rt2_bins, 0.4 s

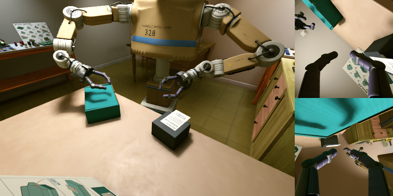R 418 -172 144, -17 86 -47, -98 -9 19, 29, tips 0 -23 146, 0 22 146. L 367 114 141, 68 -64 -35, 25 65 -71, 26, tips 0 21 146, 0 -21 147. Base. Camera 912 253 465, -78 -31 -54, -38 92 2

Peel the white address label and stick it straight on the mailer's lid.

0 128 128 128 128 128 128 196 128 128 128 128 128 128 127 147 125 97 158 164 203 128 128 128 128 128 128 128 128 128
